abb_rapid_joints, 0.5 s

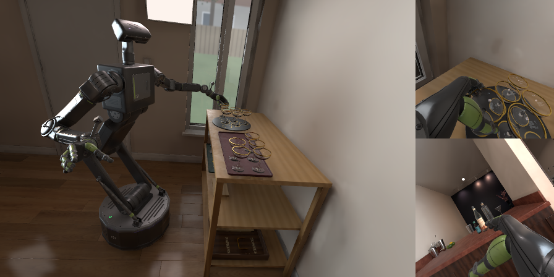R joints -41 25 38 129 131 41 -29, 313 -572 1032, 95 -30 -12, -23 -89 40, 96, tips 15 -12 123, 21 106 124, 4 106 125, -13 107 122, -28 104 102. L joints -27 67 34 75 92 -33 35, 444 673 951, 66 -40 -64, -53 -85 -2, 80, tips 14 1 125, 21 -95 126, 3 -92 126, -12 -90 122, -27 -90 109. Torso joints 426. Base. Camera 792 -973 1386, -25 88 -42, 95 31 9
T_ROB_R: MoveAbsJ [-41.4,25.3,38.1,129.0,131.3,41.1,-29.2], vmax, fine, tool0;
T_ROB_R: g_MoveTo 96.0;
T_ROB_R: Set_thumb [14.9,-12.0,123.1];
T_ROB_R: Set_index [21.1,105.6,124.2];
T_ROB_R: Set_middle [3.9,106.3,125.3];
T_ROB_R: Set_ring [-12.6,106.7,121.6];
T_ROB_R: Set_little [-28.2,104.4,102.2];
T_ROB_L: MoveAbsJ [-27.0,66.7,34.2,74.7,92.2,-32.5,35.1], vmax, fine, tool0;
T_ROB_L: g_MoveTo 79.6;
T_ROB_L: Set_thumb [14.3,1.2,125.2];
T_ROB_L: Set_index [20.8,-95.1,125.8];
T_ROB_L: Set_middle [2.8,-91.6,125.7];
T_ROB_L: Set_ring [-12.0,-90.1,122.0];
T_ROB_L: Set_little [-27.0,-90.2,108.8];
Set_torso [426.5];
Set_base [0.0,0.0,0.0];

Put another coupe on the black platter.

T_ROB_L: MoveAbsJ [-24.5,67.7,27.6,74.5,89.3,-28.1,37.2], vmax, fine, tool0;
T_ROB_L: g_MoveTo 64.8;
T_ROB_L: Set_thumb [15.8,-14.3,126.9];
T_ROB_L: Set_index [19.6,-82.6,126.8];
T_ROB_L: Set_middle [4.2,-84.2,125.1];
T_ROB_L: Set_ring [-12.0,-89.9,122.0];
T_ROB_L: Set_little [-27.2,-91.8,108.8];
Set_base [0.0,0.1,0.0];
